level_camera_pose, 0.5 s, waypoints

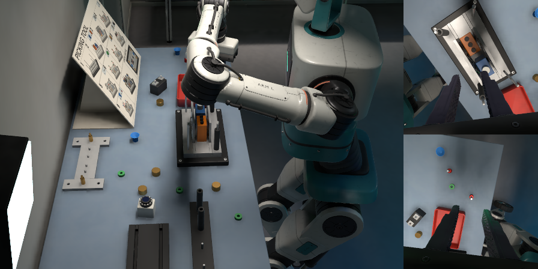R 42 749 1501, 0 100 0, 100 0 6, 42. L 39 806 1134, -1 100 0, -94 -1 34, 38. Base. Camera 981, 1 65 76, 100 -2 0
R511687625500600500600500506042 L510702533499600500406499534038 B500500500

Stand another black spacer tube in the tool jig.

L506703487500600500406500534038
